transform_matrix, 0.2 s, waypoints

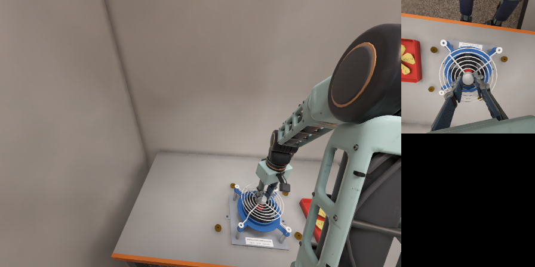R 419 -65 983, 0 0 -100, -39 92 0, 30. Base. Camera 7 144 1574, 81 9 -59, 11 -99 0
matrix: -0.919 -0.394 -0.004 0.419 -0.394 0.919 -0.001 -0.065 0.003 0.001 -1.000 0.983; gripper: 0.030
base: 0.000 0.000 0.000

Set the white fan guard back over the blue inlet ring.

matrix: -0.919 -0.394 -0.004 0.420 -0.394 0.919 0.000 -0.066 0.003 0.001 -1.000 0.971; gripper: 0.024
